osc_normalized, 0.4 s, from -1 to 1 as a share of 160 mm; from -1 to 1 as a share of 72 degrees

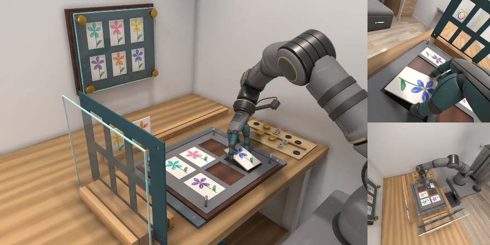R 429 -49 43, -27 8 -96, -1 100 8, 40, tips 13 5 105, 12 77 106, 5 38 53. Base. Camera 7 580 511, 64 -62 -45, -68 -73 2

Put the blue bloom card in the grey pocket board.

[-0.016, -0.010, -0.023, 0.001, 0.003, 0.002, 0.39, 0.000, 0.000, 0.000, 0.000, 0.000, 0.000, 0.000, 0.000, 0.000, 0.000, 0.000, 0.000]
